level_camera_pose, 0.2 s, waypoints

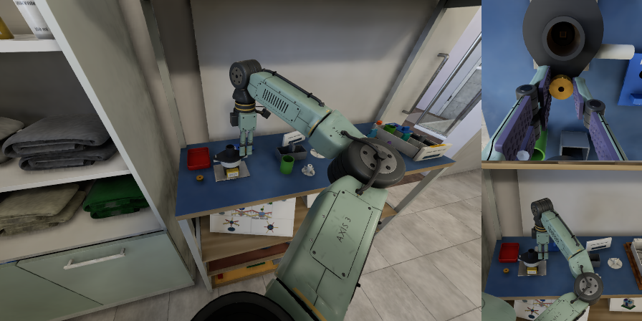R 13 347 504, 0 100 0, -26 0 97, 24. Camera 451, 0 63 78, 100 0 0
R503587376500600500474500597024

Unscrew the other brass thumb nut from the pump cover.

R504587376500600500406500535018
